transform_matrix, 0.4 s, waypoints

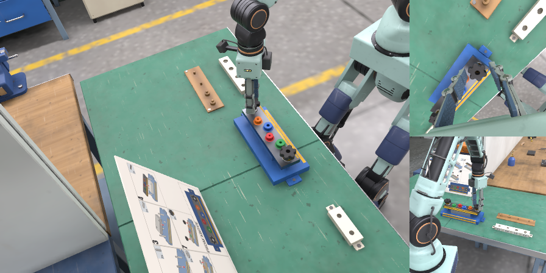R 475 -143 104, 1 0 -100, -78 -63 0, 54. Camera 927 397 841, -28 -56 -78, -79 59 -13
matrix: 0.628 -0.778 0.007 0.475 -0.778 -0.628 -0.001 -0.143 0.005 -0.005 -1.000 0.104; gripper: 0.054

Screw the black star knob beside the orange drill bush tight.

matrix: 0.627 -0.779 0.007 0.475 -0.779 -0.627 0.000 -0.143 0.004 -0.005 -1.000 0.104; gripper: 0.014
